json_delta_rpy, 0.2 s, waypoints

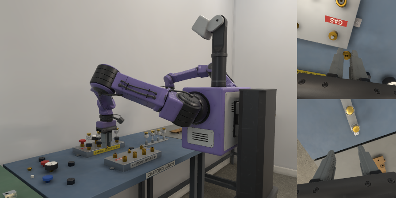R 577 -385 238, 0 0 -100, 98 -18 0, 50. L 531 224 105, 1 0 -100, -6 100 0, 18. Base. Camera -340 908 405, 65 -75 -6, -76 -65 0

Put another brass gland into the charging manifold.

{"right": {"position": {"x": 0.0, "y": -0.2, "z": 0.0}}, "left": {"position": {"x": -59.2, "y": -22.6, "z": 5.9}, "rotation": {"roll": 0.0, "pitch": 0.6, "yaw": 0.0}, "grip": 0.00}}
